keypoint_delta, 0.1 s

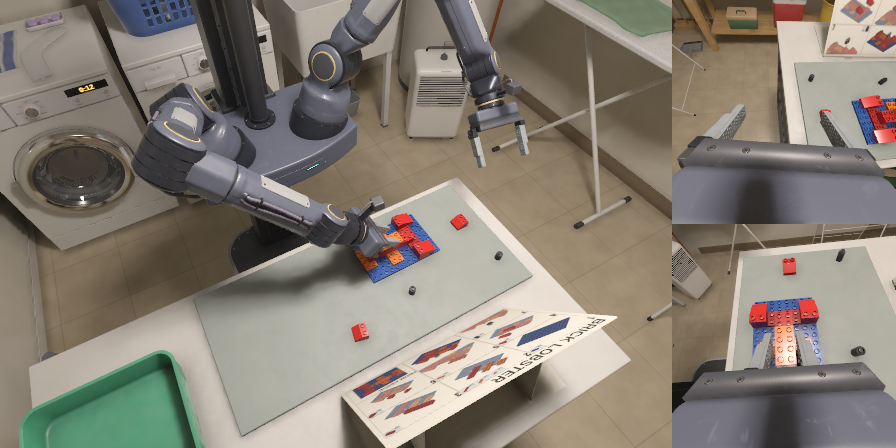R 106 822 559, 64 68 34, 47 0 -88, 33. L 394 745 739, 25 64 -72, -94 0 -33, 110. Base. Camera 1748, -2 81 59, 100 2 0

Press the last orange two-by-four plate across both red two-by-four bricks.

R500500500509500483491500516 B500500500
